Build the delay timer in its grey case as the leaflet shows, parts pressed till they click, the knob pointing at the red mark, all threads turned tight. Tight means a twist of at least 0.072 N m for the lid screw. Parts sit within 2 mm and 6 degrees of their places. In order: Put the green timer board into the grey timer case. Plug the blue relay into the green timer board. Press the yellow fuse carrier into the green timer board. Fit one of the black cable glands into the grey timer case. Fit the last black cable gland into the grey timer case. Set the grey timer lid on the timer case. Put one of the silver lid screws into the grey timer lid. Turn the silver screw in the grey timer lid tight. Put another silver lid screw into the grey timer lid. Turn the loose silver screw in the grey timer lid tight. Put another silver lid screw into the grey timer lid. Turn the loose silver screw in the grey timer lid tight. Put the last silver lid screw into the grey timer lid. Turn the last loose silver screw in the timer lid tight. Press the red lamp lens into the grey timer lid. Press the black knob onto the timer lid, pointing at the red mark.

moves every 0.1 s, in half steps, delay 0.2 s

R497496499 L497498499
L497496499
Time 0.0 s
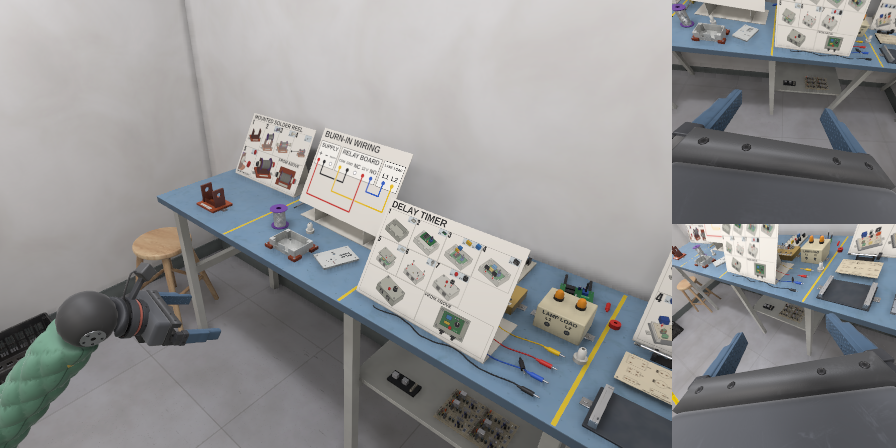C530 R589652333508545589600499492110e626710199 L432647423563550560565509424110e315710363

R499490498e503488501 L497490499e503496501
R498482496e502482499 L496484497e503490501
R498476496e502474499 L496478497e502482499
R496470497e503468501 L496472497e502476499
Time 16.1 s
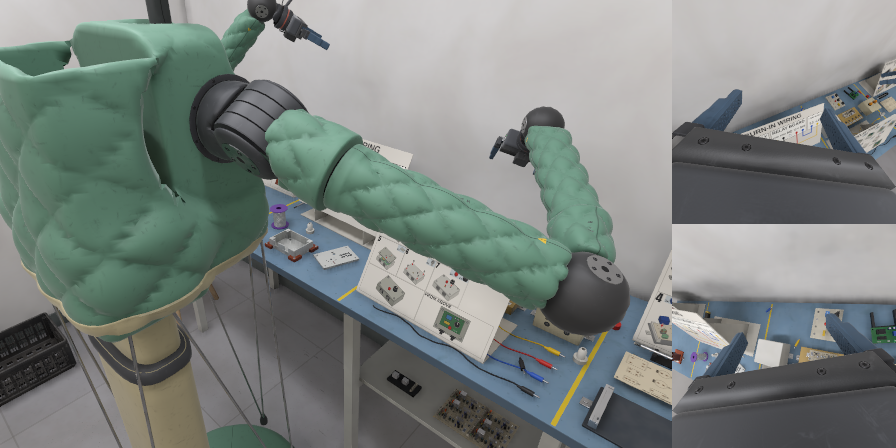C530 R623618535508571570590526464110e584598375 L493548633583550523522509403110e361610635

R536576505489502501500e519486536
R540576497489502501500e519484533
R541574493489502501500e518484531
R542570486489504498500e516484530
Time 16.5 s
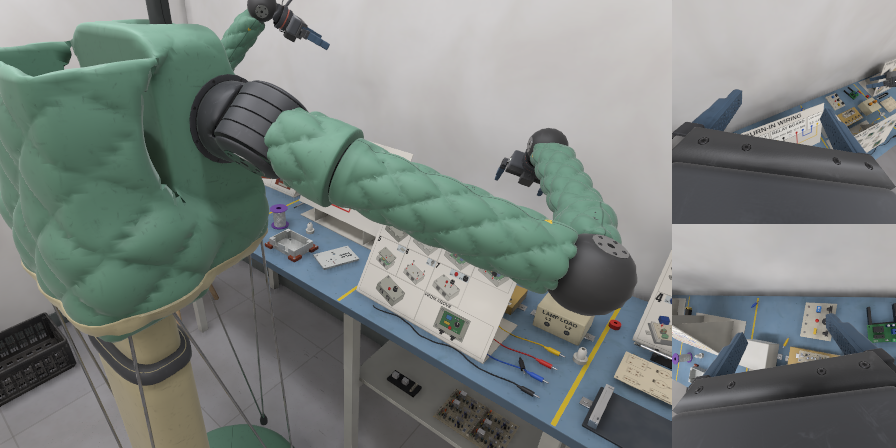C530 R631636537507576564589524462110e588593380 L493547633583550524522509403110e361610635

R544566480489504498500e516482530
R545564473489504498500e516480527
R545558470490504496500e514484526
R545552467488506495500e511486523
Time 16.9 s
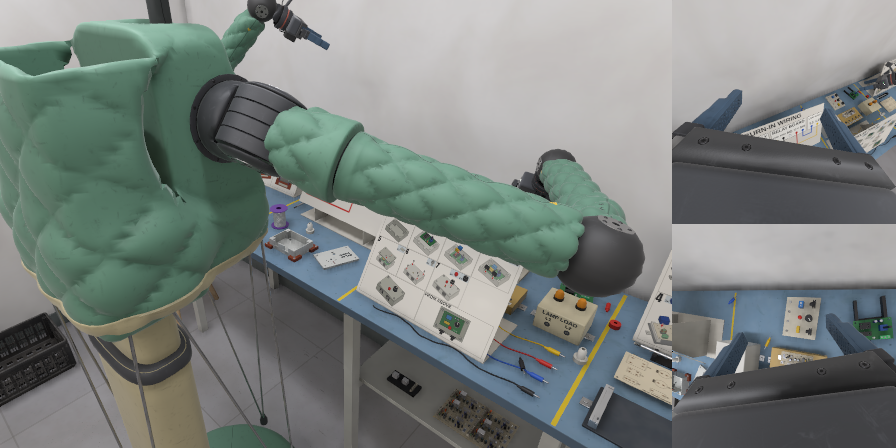C530 R641651533509581558589520458110e591588383 L493548633583550523522509403110e361610635

R544550465488506495500e513486527
R546546460488504495500e511484523
R545540457491504495500e511486523
R544534459491504495500e510486522
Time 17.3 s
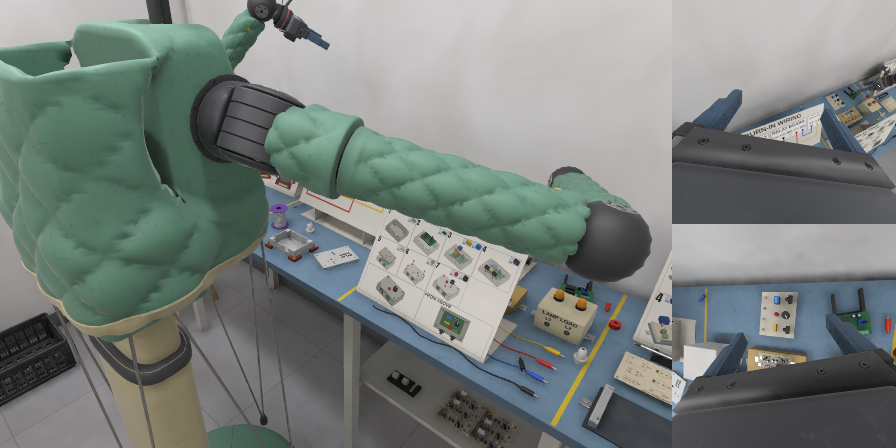C530 R651663525513585551587514454110e593583385 L493548633583550523522509403110e361610635

R541532459491504495500e510486522
R538528459491504495500e510490522
R537522458491506495500e510488522
R534518461493504496500e507494519
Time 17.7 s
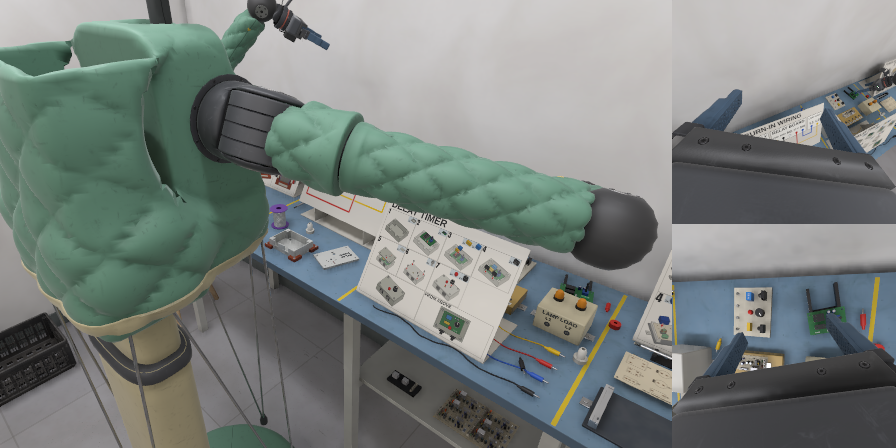C530 R661671517518588545587508451110e594579386 L493548633583550523522509403110e361610635

R532514464494504495500e507496519
R526512467494504495500e508492521
R522506472495502496500e508496521
R520506475495502496500e507498519
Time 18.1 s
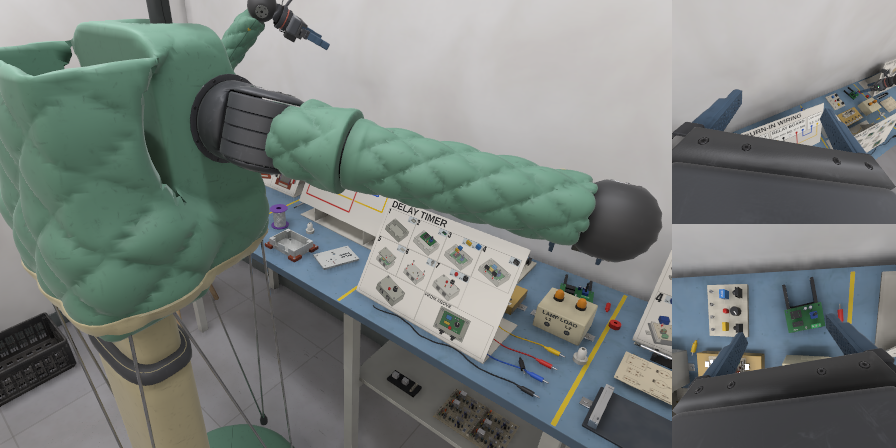C530 R668675509522589540585503448110e594575387 L493547633583550523522509403110e361610635

R513506479e507500519
R508500485498502499500
R505498488
R501496496498500499500
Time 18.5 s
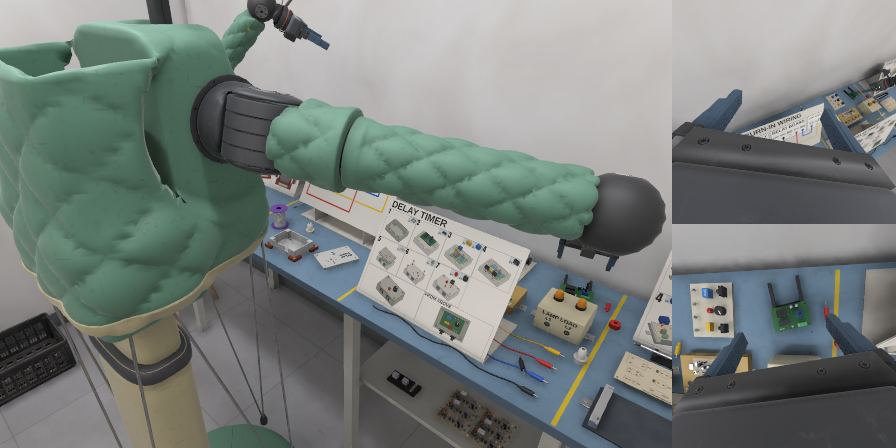C530 R672677505523589538585501447110e595574387 L493548633583550523522509403110e361610635

R498496499
hold
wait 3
R494492500
hold
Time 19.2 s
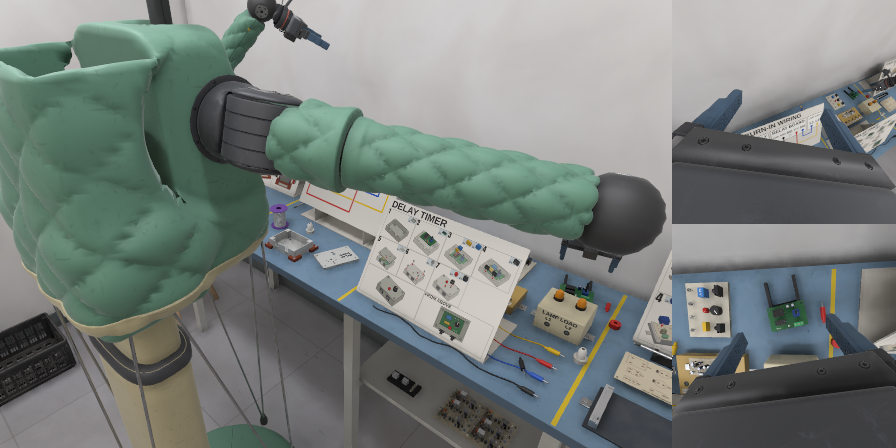C530 R672677504524590538585500447110e595574387 L493547633583550523522509403110e361610635

hold
hold
R504510498500500500460
R511524499500500500460
R516530500500500500460
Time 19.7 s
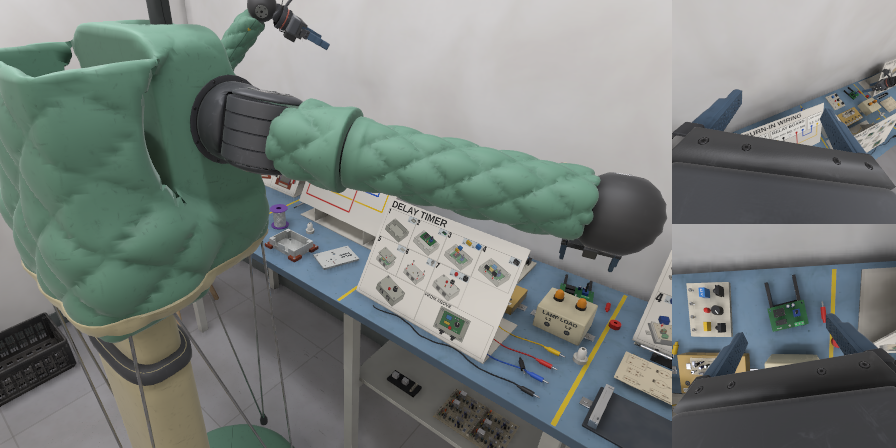C530 R672676504524589538585500447110e595574387 L493547633583550523522509403110e361610635

R518530500500500500460
R517528499500502500462
R514524499
R511518499
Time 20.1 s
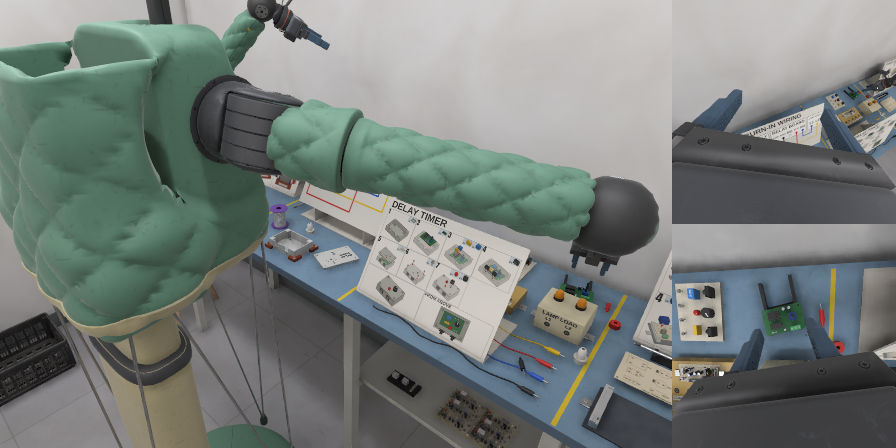C530 R676684504523590538584501447039e595578391 L493548633583550523522509403110e361610635

R507514498
R501506498
hold
hold
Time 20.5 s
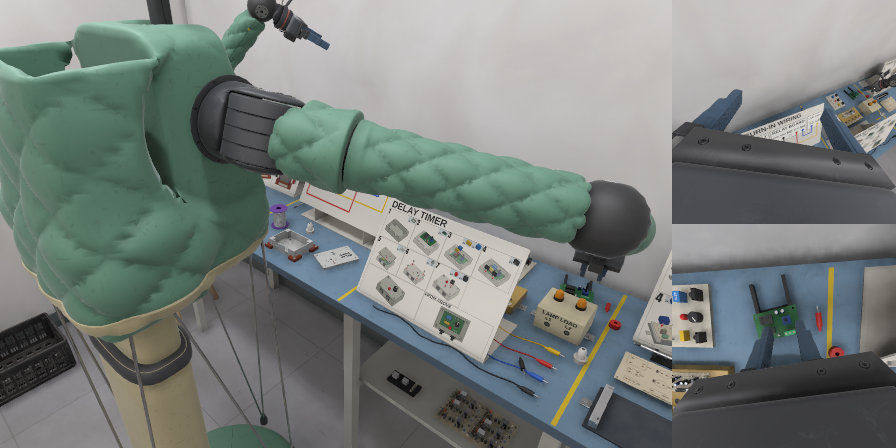C530 R679688504524590538584501446032e596580394 L493547633583550523522509403110e361610635

hold
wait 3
R500510506498498499500
R505528510
R507544514500496500500
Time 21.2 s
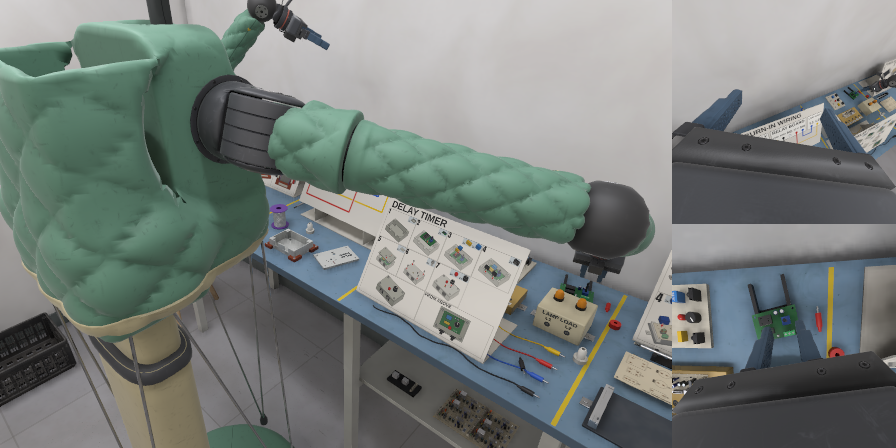C530 R679689504524590537584500446032e596581395 L493547633583550523522509403110e361610635

R507548514500496500500
R504544511
R503534508
R500524503e501522538
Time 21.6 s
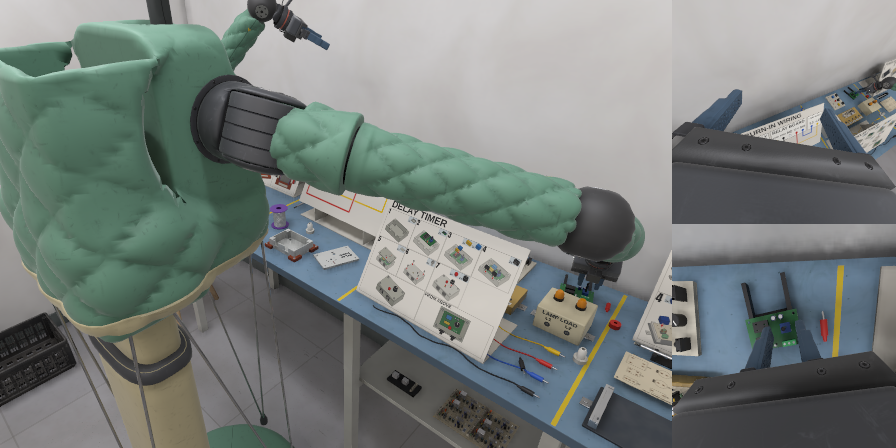C530 R681700507522590538586500448032e596587402 L493548633583550523522509403110e361610635

R497516503
hold
hold
R497496500
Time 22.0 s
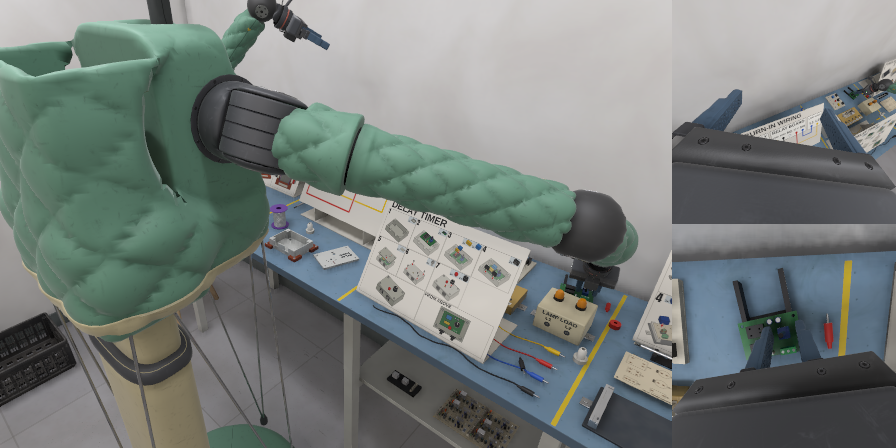C530 R682704508523590538586500448032e596589405 L493547633583550523522509403110e361610635

R497496500500498500468
hold
hold
hold
hold
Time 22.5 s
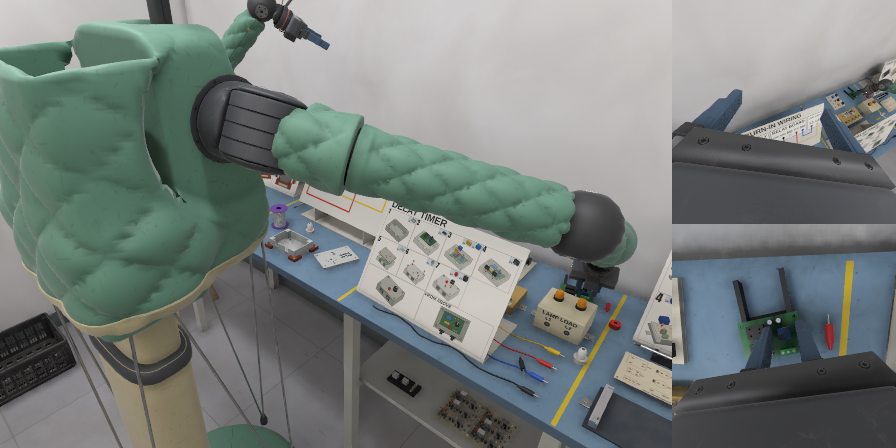C530 R682705508522590538586500449019e596589405 L493548633583550523522509403110e361610635

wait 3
R497482500
R497468500
R503458505
R506454511500502500500
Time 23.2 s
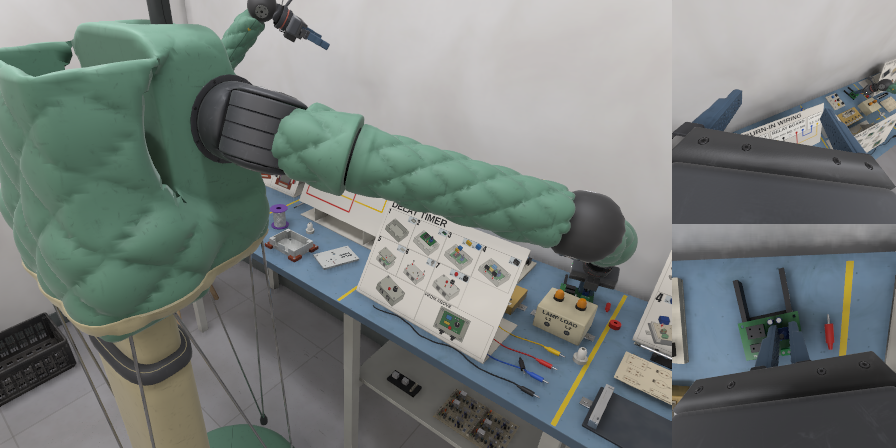C530 R682703508522590538586500449015e596588404 L493548633583550523522509403110e361610635

R501448514
R491438513
R481434513
R475432510500502500500
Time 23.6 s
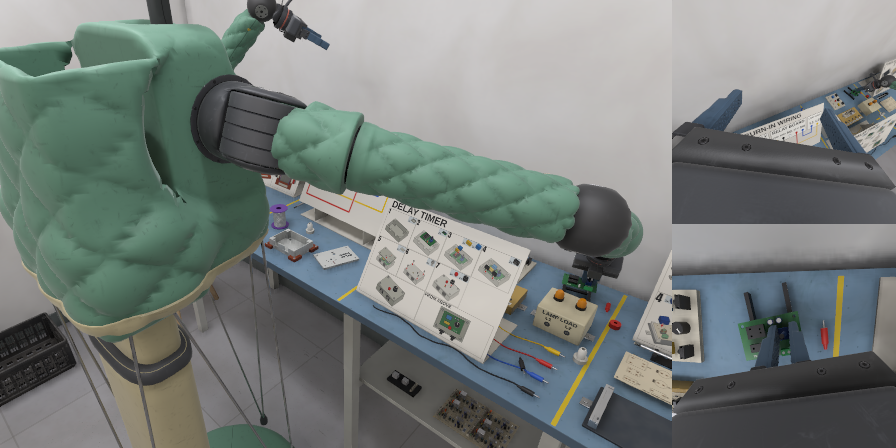C530 R683694511523590538586500448015e597583402 L493548633583550523522509403110e361610635

R475432510
R476432509e503474497
R475430510500500500500e503472497
R474428509500502500500
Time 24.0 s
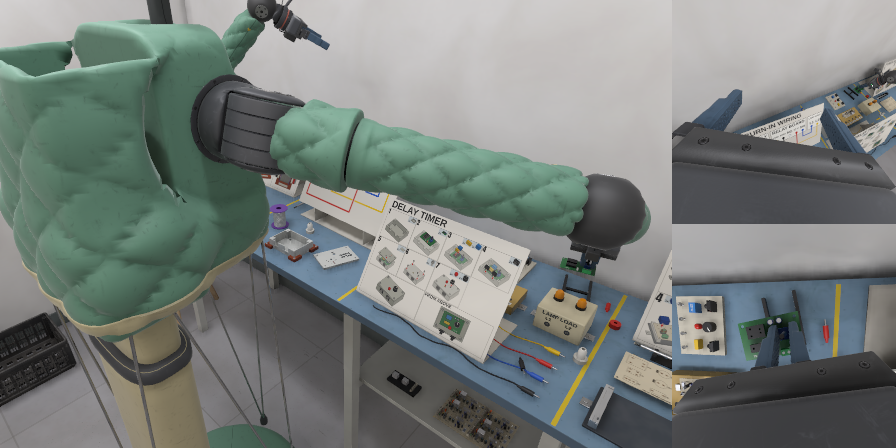C530 R678680513523590538585500447015e597577397 L493547633583550523522509403110e361610635

R471428509500502500500
R468422509
R465412509500502500500
R458402514
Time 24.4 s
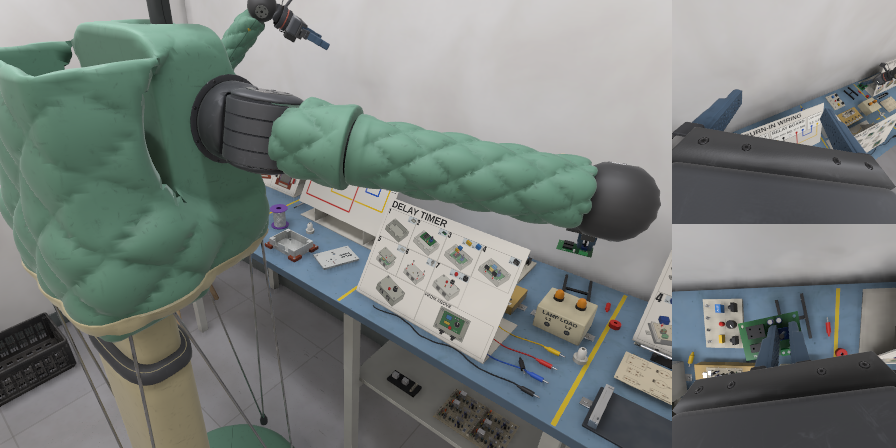C530 R673666515524590537584500446015e597570392 L493548633583550523522509403110e361610635

R454398516500502500500
R449406522e503474503
R445414526500502500500e503474505
R440428529
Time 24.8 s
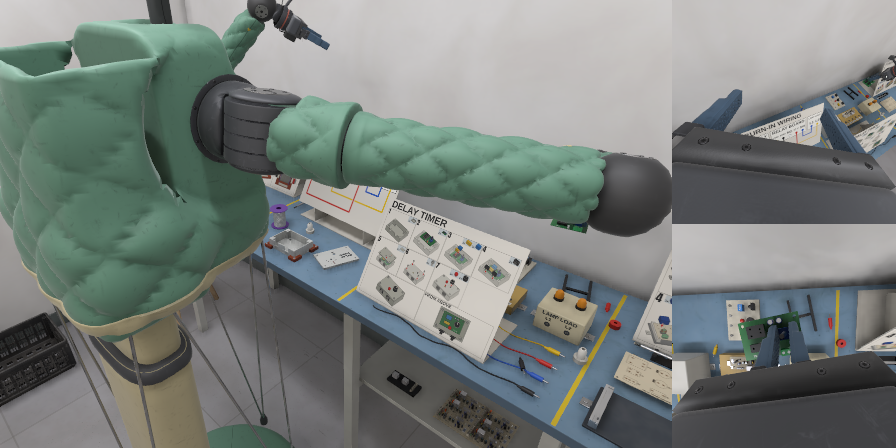C530 R665646518525589537584500445015e595564386 L493547633583550523522509403110e361610635

R433438534500502500500
R429450539
R423458545500502500500
R417468549e514490542
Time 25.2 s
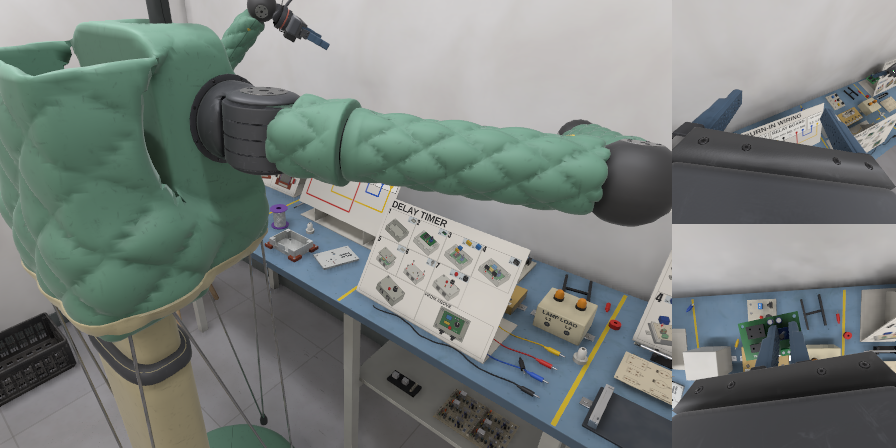C530 R652632524525589537583499444015e595561386 L493548633583550523522509403110e361610635

R410480554499502502500
R404486557
R403492559500502500500
R403496559
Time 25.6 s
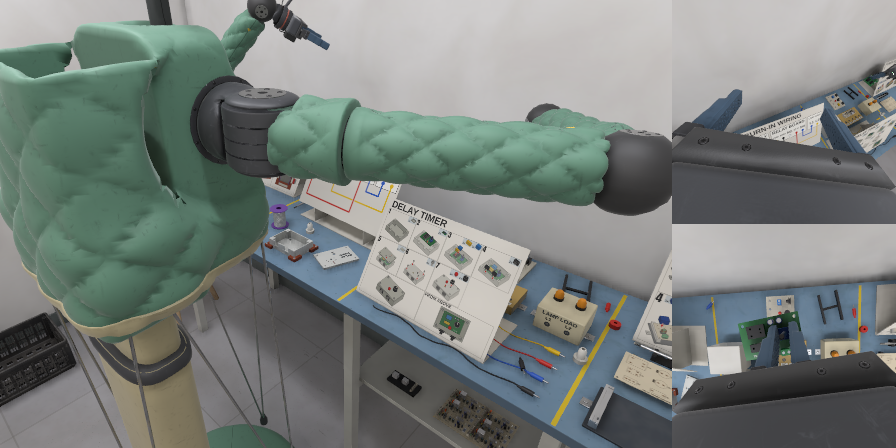C530 R635627535526590536582499443015e598559392 L493547633583550523522509403110e361610635

R402498557502502501500e516502567
R401498555
R397496551500502500500
R398498546500502500500
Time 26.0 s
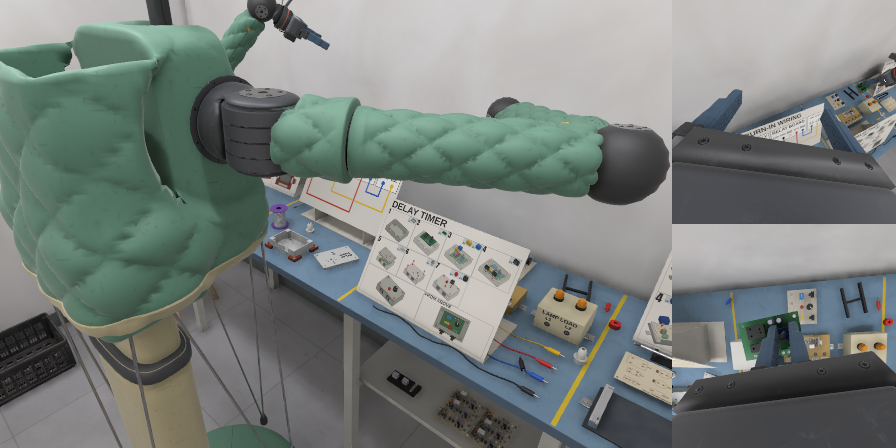C530 R615627547526590536581500442015e600559403 L493547633583550523522509403110e361610635

R396496542500502500500e510504573
R395498538500502500500e509500575
R392496532500502500500
R391496530500502500500
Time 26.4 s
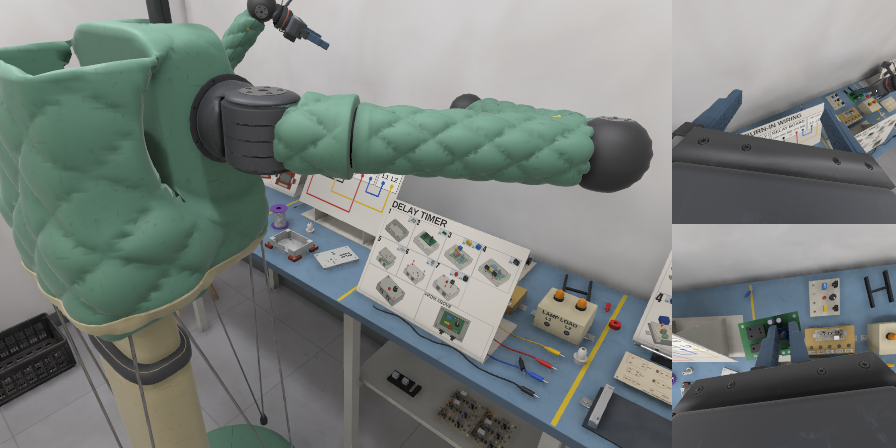C530 R594627557527590535580500440015e602560415 L493548633583550523522509403110e361610635

R388496524
R388498521500502500500e501508581
R388498519e498508584
R388498516500502500500e496508587
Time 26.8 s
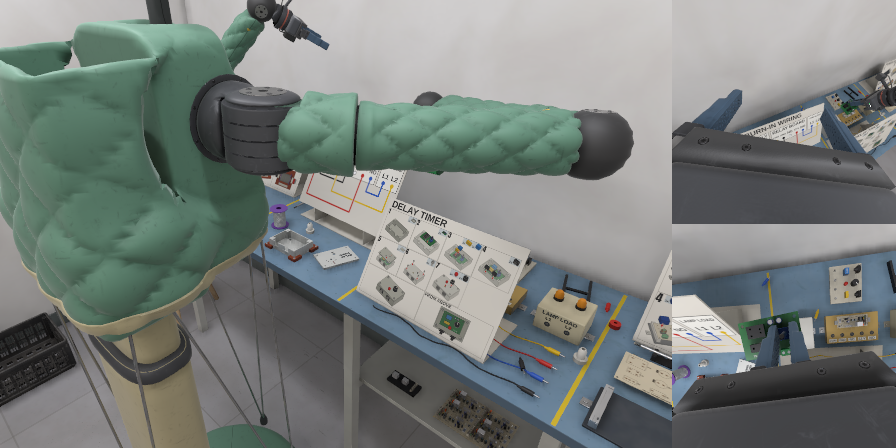C530 R571627563527590535579500439015e603562429 L492548634583550523522509403110e361610635

R386498514e492512591
R388498516500502500500e490514593
R390498516500502503500e485514596
R390498516500502503500
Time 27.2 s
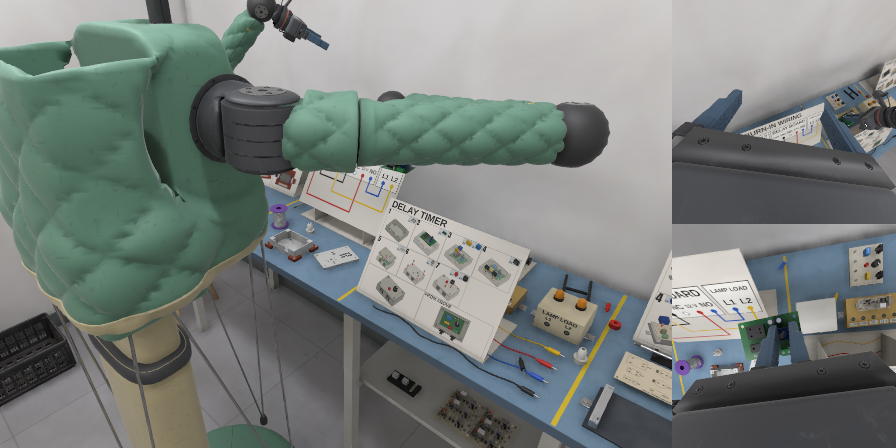C530 R547627567528589535578499438015e602563447 L492548634583550523522509403110e361610635

R389496514500502500500
R388498516500502500500
R389500514500502500500e464518607
R392504514500502500500e460516606
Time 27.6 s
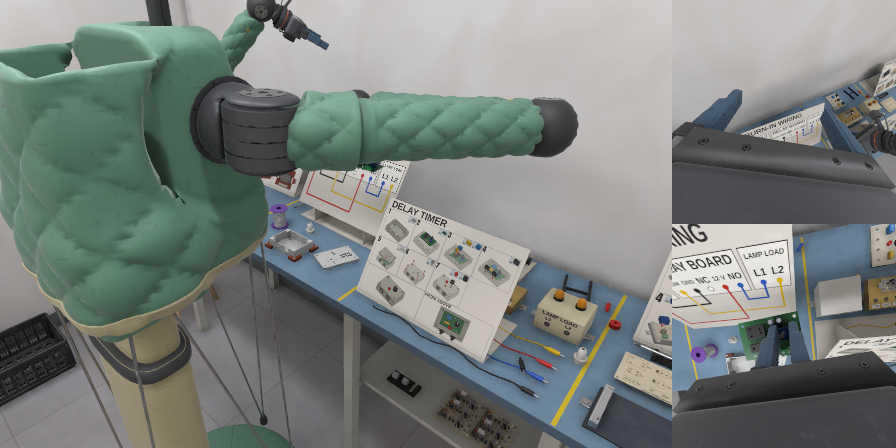C530 R524627571528590534577500437015e597566468 L492548634583550523522509403110e361610635

R400510513e461518596
R407524512502502501500e456532589
R416530511
R424540511500502500500
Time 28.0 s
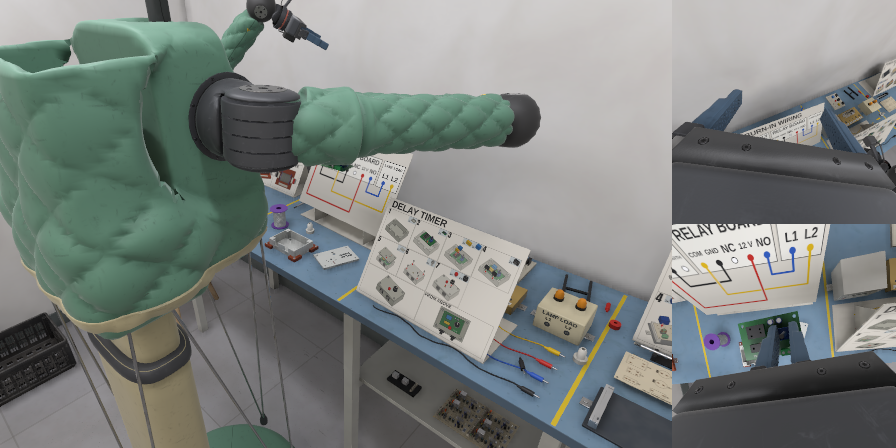C530 R502629575529590534577499436015e588570489 L492548634583550523522509403110e361610635

R433552510500502500500
R437564508
R447572509502502501500e460552542
R454582507e461554535
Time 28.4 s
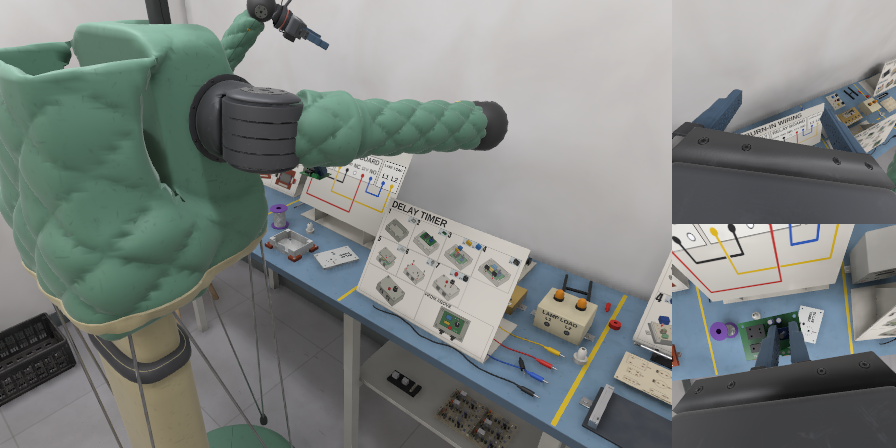C530 R486640578530590533575499434015e579580502 L492548634583550523522509403110e362610635

R462594507500502500500e462560528
R468600506500502500500
R468604506500502500500
R472598505502502501500
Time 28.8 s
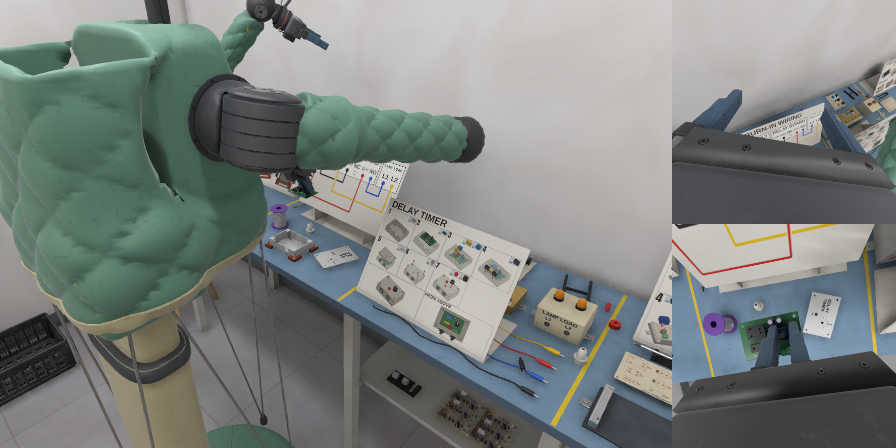C530 R477658580530590532574499433015e571592509 L492548634583550523522509403110e362610635

R482558503e478536507
hold
R500496497
R501496496500500500500
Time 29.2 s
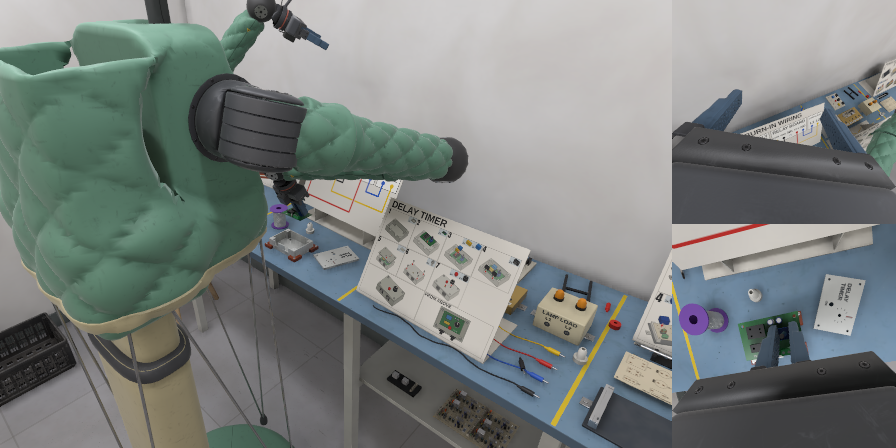C530 R472675582530590532573500432015e566601511 L492548634583550523522509403110e362610635

hold
hold
R501498496
hold
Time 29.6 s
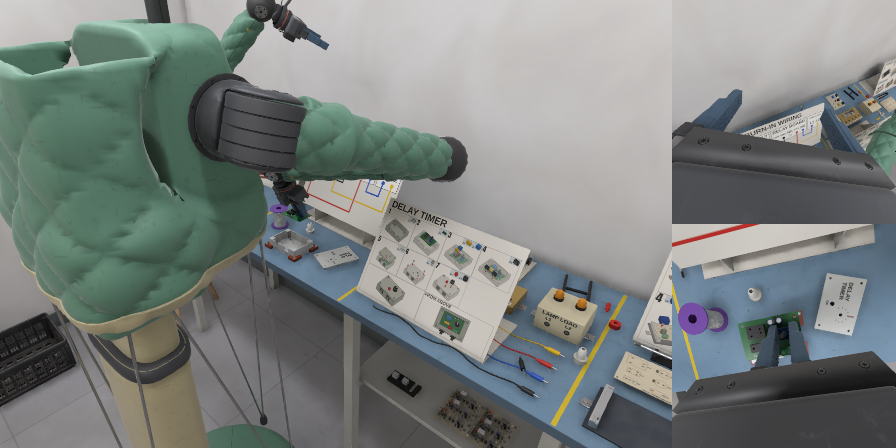C530 R472675581530590532574500432015e566601511 L492548634583550523522509403110e362610635

R503498497
hold
hold
hold
R490532499
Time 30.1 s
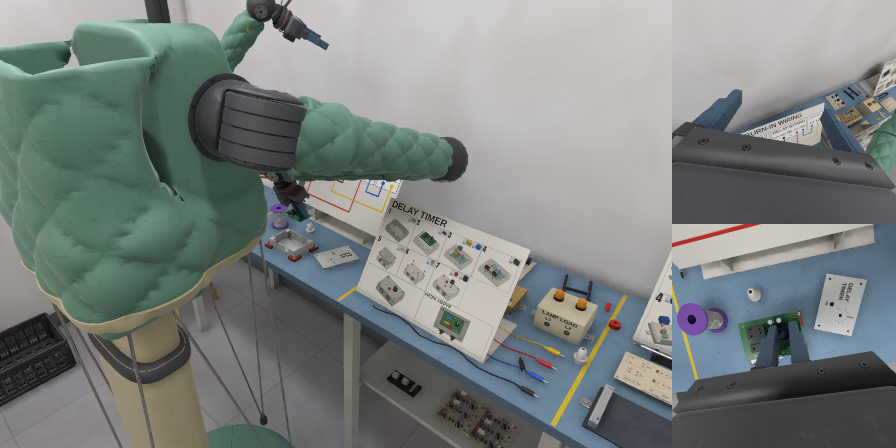C530 R472675581530590532574500432015e567601510 L492548634583550523522509403110e362610635

R480566501500502500500
R479570503e469544510
R485550502e475528510
R489534501
R491526498
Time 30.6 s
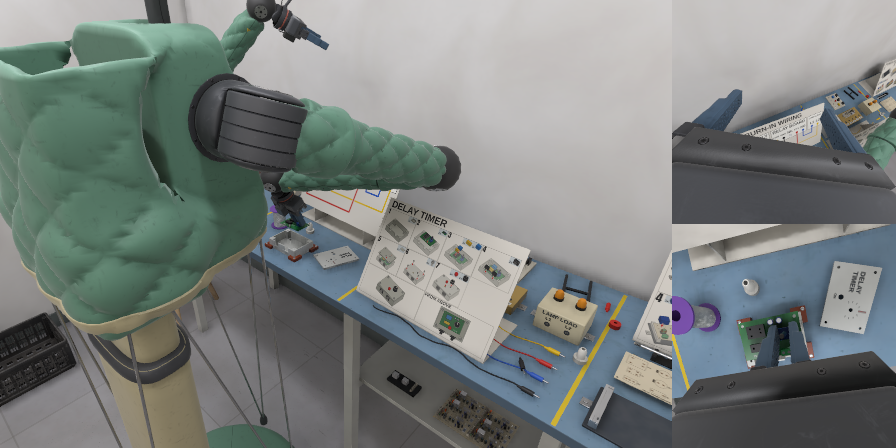C530 R469687582531590532573499432015e562609512 L492548634583550523522509403110e362610635

R494518498
R496512499
hold
hold
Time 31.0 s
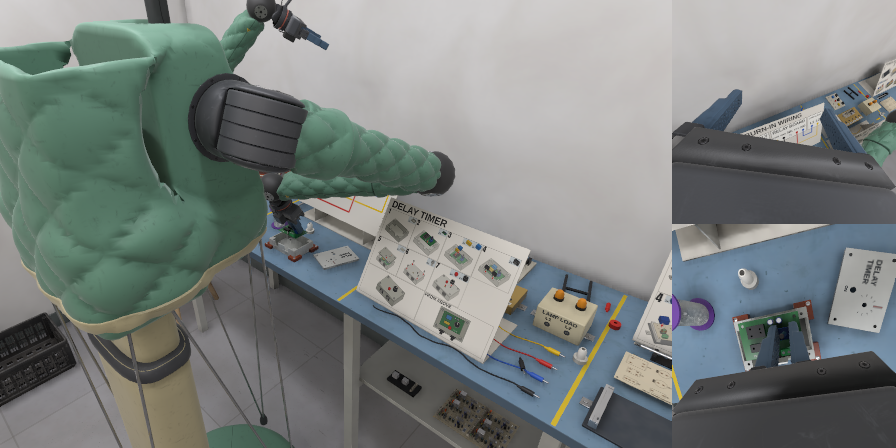C530 R468693583531590532573500432015e560612512 L492548634583550523522509403110e362610635

hold
R500498497
hold
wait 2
R497506497501500498500
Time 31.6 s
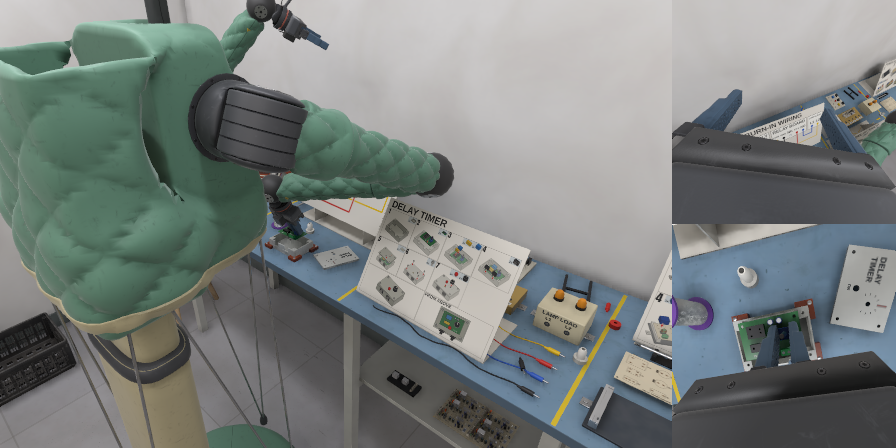C530 R467693583530590532573500432015e560612512 L492548634583550523522509403110e362610635

R494516498504500498500
R495522496
R498526496
R500526497e490510502
R500524497
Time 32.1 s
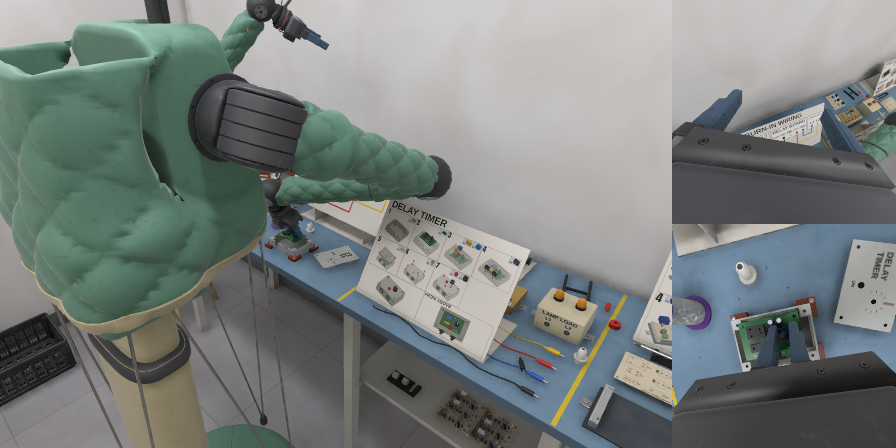C530 R467697583531589533573500432015e558615511 L492548634583550523522509403110e362610635

R500518497
R501516496
R500514497
R500512497
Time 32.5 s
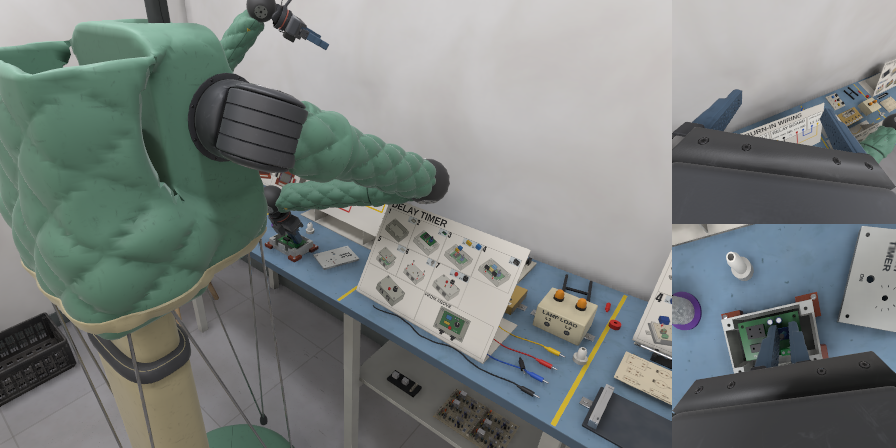C530 R466703583531589533573500432015e557617511 L492548634583550523522509403110e362610635

hold
hold
hold
R500500497
